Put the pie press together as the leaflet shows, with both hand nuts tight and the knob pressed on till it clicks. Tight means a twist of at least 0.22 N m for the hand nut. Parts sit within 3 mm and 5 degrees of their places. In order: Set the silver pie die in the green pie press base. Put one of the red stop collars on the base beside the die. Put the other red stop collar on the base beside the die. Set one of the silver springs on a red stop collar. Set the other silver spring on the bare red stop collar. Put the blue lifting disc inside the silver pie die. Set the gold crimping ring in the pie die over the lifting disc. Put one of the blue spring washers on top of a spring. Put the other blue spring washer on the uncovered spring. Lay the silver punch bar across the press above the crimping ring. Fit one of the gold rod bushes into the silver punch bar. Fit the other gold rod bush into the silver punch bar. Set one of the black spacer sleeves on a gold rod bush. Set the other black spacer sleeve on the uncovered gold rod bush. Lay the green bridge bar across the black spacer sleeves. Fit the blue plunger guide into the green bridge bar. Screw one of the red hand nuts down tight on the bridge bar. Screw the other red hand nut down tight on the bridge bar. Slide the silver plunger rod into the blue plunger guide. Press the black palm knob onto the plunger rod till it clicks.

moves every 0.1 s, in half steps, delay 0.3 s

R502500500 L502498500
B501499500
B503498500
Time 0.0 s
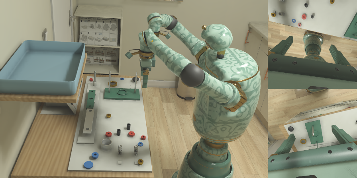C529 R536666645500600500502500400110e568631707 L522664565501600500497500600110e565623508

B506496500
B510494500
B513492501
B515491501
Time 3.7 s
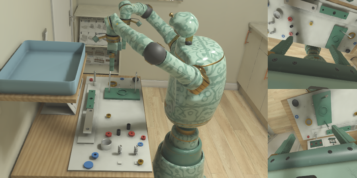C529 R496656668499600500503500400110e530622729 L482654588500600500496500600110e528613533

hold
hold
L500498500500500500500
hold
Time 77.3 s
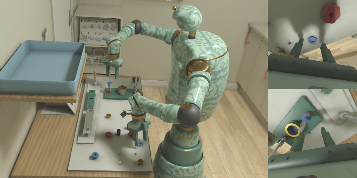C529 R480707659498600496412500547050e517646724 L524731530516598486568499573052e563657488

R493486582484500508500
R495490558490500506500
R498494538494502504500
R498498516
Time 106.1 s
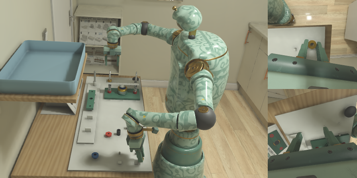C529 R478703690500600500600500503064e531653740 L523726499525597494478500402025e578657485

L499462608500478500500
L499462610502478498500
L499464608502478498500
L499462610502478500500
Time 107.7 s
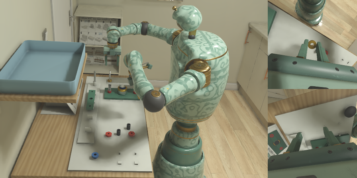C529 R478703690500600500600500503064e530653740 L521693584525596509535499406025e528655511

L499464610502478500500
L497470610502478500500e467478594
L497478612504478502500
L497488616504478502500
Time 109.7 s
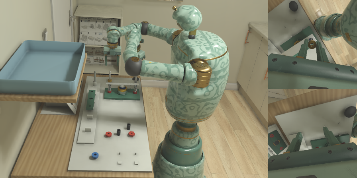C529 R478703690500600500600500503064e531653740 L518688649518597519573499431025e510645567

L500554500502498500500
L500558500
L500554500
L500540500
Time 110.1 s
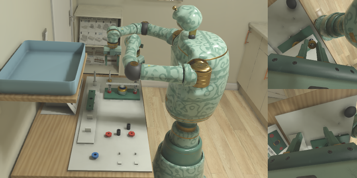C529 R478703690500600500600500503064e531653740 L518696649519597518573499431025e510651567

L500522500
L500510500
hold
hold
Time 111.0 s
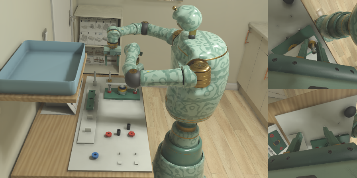C529 R478703690500600500600500503064e531653740 L518707649518596519573500432025e510660566

hold
hold
hold
L494496492
L484490482
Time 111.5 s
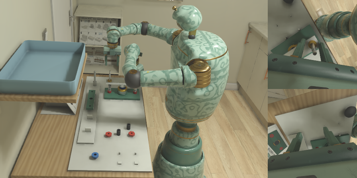C529 R478703690500600500600500503064e531653740 L518708649518596519573500432042e511661566

L472484462
L467484444498498502505
L473492422496494504500
L483502404494492504500
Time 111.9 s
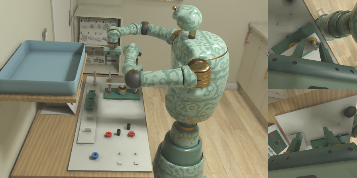C529 R478703690500600500600500503064e531653740 L516707646518596519573500432042e510661564

L491512394492492506497
L495514392490490506500e521502408
L497516390490490506500
L499516392490490504500
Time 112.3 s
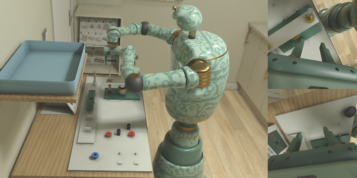C529 R478703690500600500600500503064e531653740 L511706629515597517576500435045e511658550

L499516392490490504500
L497516390490488506500
L497516390490488506500
L497516390490490506500
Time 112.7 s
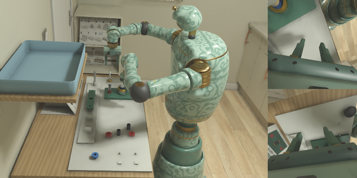C529 R478703690500600500600500503064e531653740 L510709607510599512580499441044e517659531

L497516392490490506500
L497516394490490504500
L497514400490490504500
L499512414492492504500
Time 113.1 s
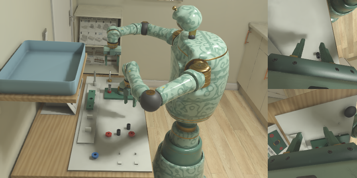C529 R478703690500600500600500503064e531653740 L509713584505600507585500447044e527658513

L499510438494494504500
L500506462496496502500
L500502482
hold
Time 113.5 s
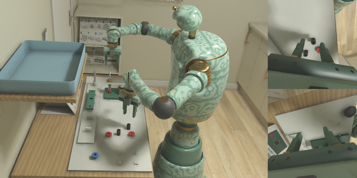C529 R478703690500600500600500503064e531653740 L508716565501600502588500453044e540658501

hold
hold
L500508500
L500518500
L502536500500502500500
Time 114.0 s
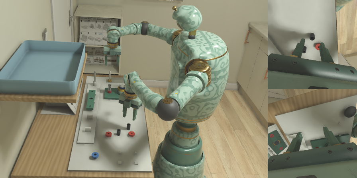C529 R478703690500600500600500503064e531653740 L508716561501600500589500454044e544658498

L502546500
L502548500
L500542500
L500530500
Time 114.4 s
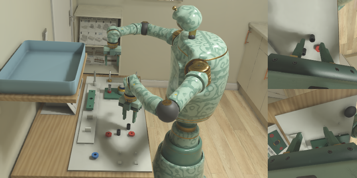C529 R478703690500600500600500503064e531653740 L508722561501600500588499453044e544660498

L500518500
hold
hold
hold
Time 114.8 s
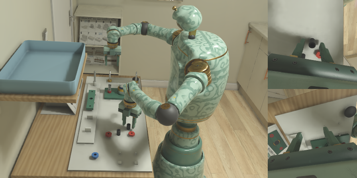C529 R478703690500600500600500503064e531653740 L508730561501600500588499453044e544665499

L500500500500500500466
hold
hold
hold
hold
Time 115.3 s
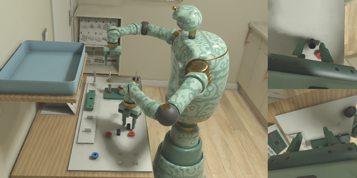C529 R478703690500600500600500503064e531653740 L508730561501600500588500453032e544665499

hold
L502486500
L502472502
L504452516
L506440536
L507434562
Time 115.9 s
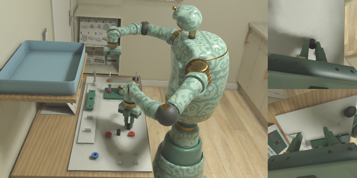C529 R478703690500600500600500503064e531653740 L508729561501600500588499453018e544665499

L509436582
L511436592
L513438594
L513438594
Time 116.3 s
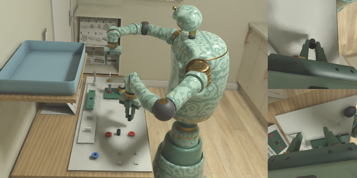C529 R478703690500600500600500503064e530653740 L509718568500600500588500453018e538659502

L513438592
L513436594e451452584
L513438594
L513442594502498500500
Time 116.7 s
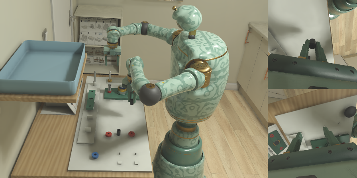C529 R478703690500600500600500503064e530653740 L511705587501600500588499453018e524650516

L513446598
L513456602502500500500
L513464606
L513476610e489484608
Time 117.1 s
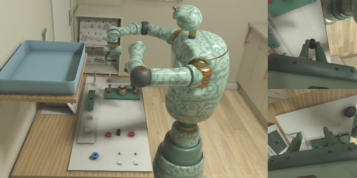C529 R478703690500600500600500503064e531653740 L514692607501600500589499454018e515639535

L513486610
L513494604502502500500
L511496592
L509500566
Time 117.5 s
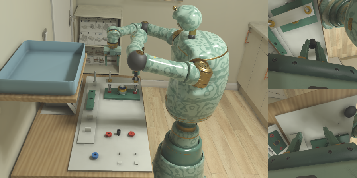C529 R478703690500600500600500503064e530653740 L516685629501600499589499454018e512631557

L506500542
L500500518
hold
hold
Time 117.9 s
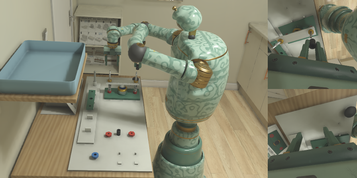C529 R478703690500600500600500503064e530653740 L519684648501600499588499453018e513630576

hold
hold
hold
hold
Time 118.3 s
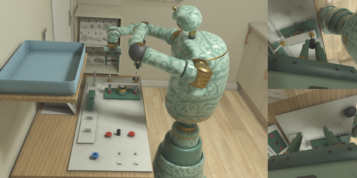C529 R478703690500600500600500503064e530653740 L519684650501600500588499453018e513630578

L502500498
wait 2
L500500500
hold
L498504496
L496512488
L496518486
L498522490
L500526496
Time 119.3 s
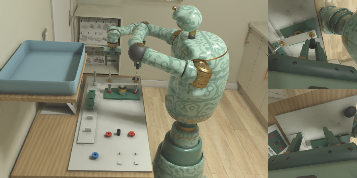C529 R478703690500600500600500503064e530653740 L518685650501600500588499453018e513631577

L500528500
L500534500
L502540500
L502546500
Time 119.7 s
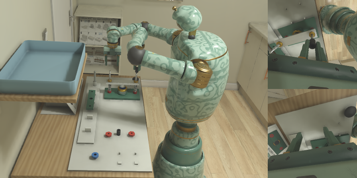C529 R478703690500600500600500503064e530653740 L518690648501600500588499453018e512634575

L502546500
L502540500
L502528500e498528500
L502516500500500500517
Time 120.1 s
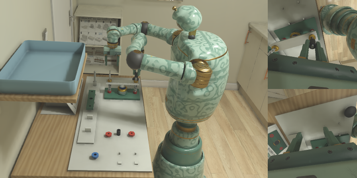C529 R478703690500600500600500503064e530653740 L518699648501600500588499453018e511640576

L500506500
hold
hold
hold
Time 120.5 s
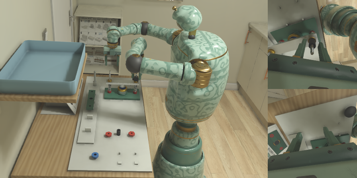C529 R478703690500600500600500503064e531653740 L518704648501600500588499453035e511645576

hold
L496494490
L490490476
L480486452
L473484432502498500508
L471492412504496498500
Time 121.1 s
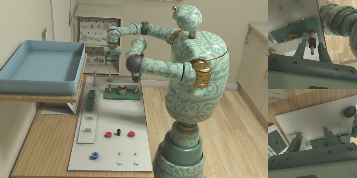C529 R478703690500600500600500503064e530653740 L517704647501600500588499453035e511645575

L475506402506494498500
L479514396506492496500
L481518392508490496500e523532378
L481518394508490496500e533536380
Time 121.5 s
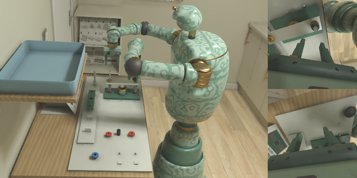C529 R478703690500600500600500503064e531653740 L512701634501600502589500454043e510644561

L481518394506490496500e541532388
L481518394506492496500
L481518396506492496500
L481516396506490498500
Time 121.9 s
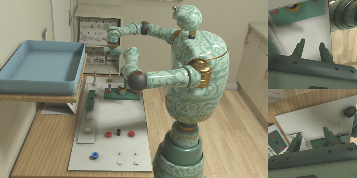C529 R478703690500600500600500503064e531653740 L508705612503600508592501460043e514650536

L481516394506490498500
L481518394508492496500
L481518396508492496500
L481516396506490498500
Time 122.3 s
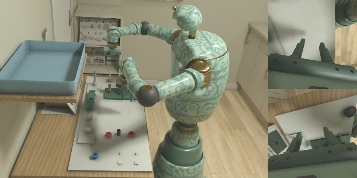C529 R478703690500600500600500503064e531653740 L504708591505599514594500466043e526655515

L481516398506490498500
L483516404506492496500
L485514416506494496500
L489510438504494498500
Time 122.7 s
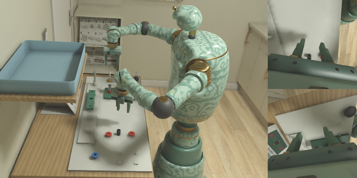C529 R478703690500600500600500503064e531653740 L500712568506598520596500472043e541658500

L492504462502496500500
L496502482
L500500494
hold
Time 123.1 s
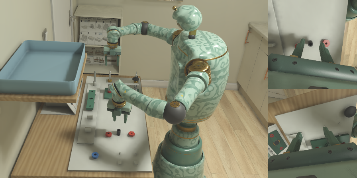C529 R478703690500600500600500503064e531653740 L496715551507597525597499477043e550659494

hold
hold
hold
L500498502
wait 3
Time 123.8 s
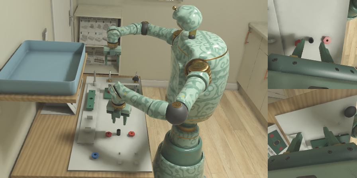C529 R478703690500600500600500503064e531653740 L496716549506597525597499478043e552659493

L502508502
L500520502
L500536502
L500548502
L500548500
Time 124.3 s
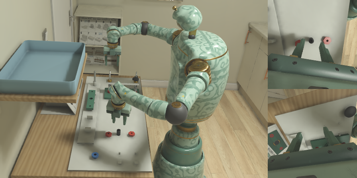C529 R478703690500600500600500503064e531653740 L496716549506597525597499478043e551659493

L502542500
L502530500
L500518500
L500506500
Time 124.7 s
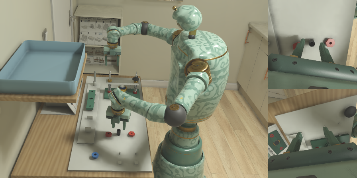C529 R478703690500600500600500503064e531653740 L496725549507597525597499478043e551662494

hold
hold
L500500500500500500466
hold
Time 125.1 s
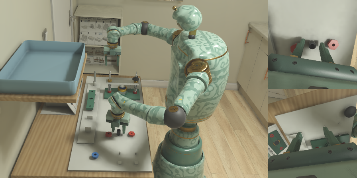C529 R478703690500600500600500503064e531653740 L496729549506597525597499478043e551664495

hold
hold
hold
hold
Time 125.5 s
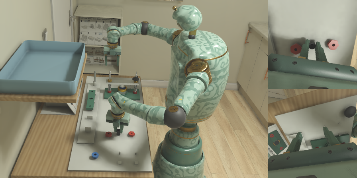C529 R478703690500600500600500503064e531653740 L496730549506597525597499478019e551664495

L502486500
L502472502
L498454516
L494442538500498500500
L489438564500496500500
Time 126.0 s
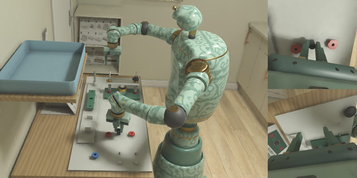C529 R478703690500600500600500503064e531653740 L496728549506597525597499478018e551664495

L487440584500494500500
L485442594500492500500
L485442596500492500500
L485442596502492500500
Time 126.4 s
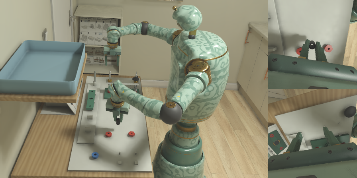C529 R478703690500600500600500503064e531653740 L494716559506597525598500480018e547661496

L485442598502492500500
L483444596500492500500
L485444596500492500500
L485442596502492500500
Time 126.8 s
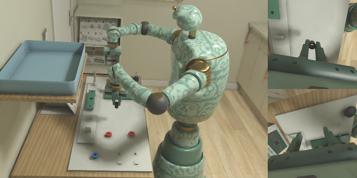C529 R478703690500600500600500503064e531653740 L491704579504597525599499486018e534656506

L485444596502492502500
L483450598500492502500
L483456604500492500500
L483466606502494500500
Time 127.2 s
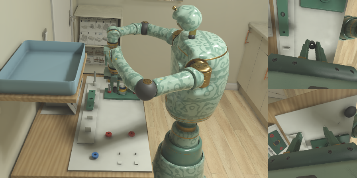C529 R478703690500600500600500503064e531653740 L487693599503597525600499491018e522649520

L483474608502494502500
L481484610502492502500
L481492610502492502500
L483498604502492502500
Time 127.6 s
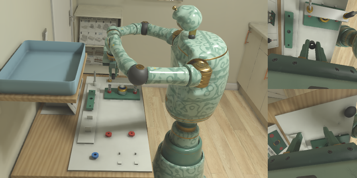C529 R478703690500600500600500503064e531653740 L483685620502597525600499496018e513642539

L485500590502494502500
L489500566
L492500542502498502500
L496500518
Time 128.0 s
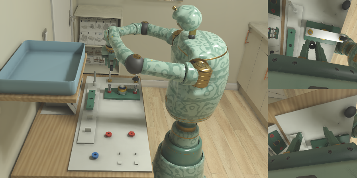C529 R478703690500600500600500503064e531653740 L480683642501597525600499502018e510639561

L498500504500498500500
hold
hold
L502500500
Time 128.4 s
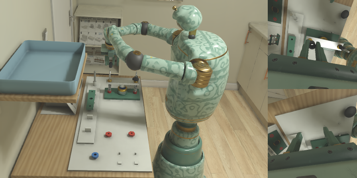C529 R478703690500600500600500503064e531653740 L478683650500597526600500503018e511639572

hold
hold
L502500498
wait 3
L500506492
